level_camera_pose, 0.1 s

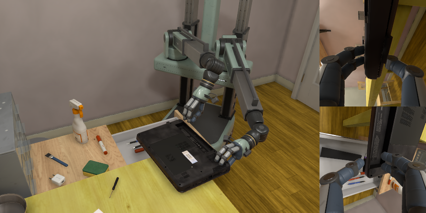R 138 702 983, -41 83 -39, -60 -56 -57, 31, tips 0 -25 145, 12 23 146, -12 23 146. L 228 744 752, -77 12 -63, 9 99 8, 24, tips 0 21 145, 12 -20 145, -12 -21 146. Camera 1000, 0 55 84, 100 -1 0
R535676496459583461440444443031t500500500i500500500m500500500 L557686438423512437509599508024t500500500i500500500m500500500

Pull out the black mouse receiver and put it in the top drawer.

R534675497461585464436447445026t500504500i500496500m500496500 L557686438423512437509599509009t500461477i500528489m500532484
